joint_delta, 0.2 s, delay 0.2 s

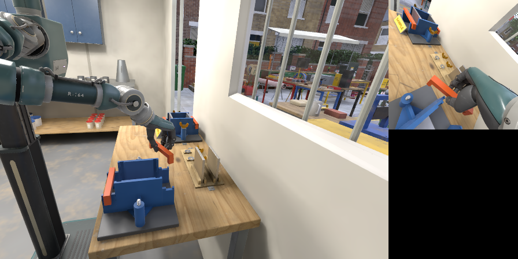R joints 36 80 -56 112 76 -34 -3, 483 -285 165, 8 4 -100, 84 54 8, 12, tips 16 28 124, 22 56 126, 3 54 125, -12 52 121, -28 52 109. Torso joints 829. Base. Camera 437 -885 478, 24 89 -38, 97 -24 6

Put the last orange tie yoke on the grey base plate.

R469512510484283487827488t502527490i498485494m501492496r501496498l500500500 B500500500
